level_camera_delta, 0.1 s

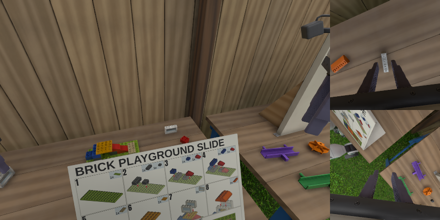R 346 230 287, 0 100 0, 50 0 86, 38. L -603 488 345, 0 100 0, 100 0 7, 38. Base. Camera 553, 0 56 83, 100 0 0

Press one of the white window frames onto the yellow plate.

R500500500 L500518500501501500500
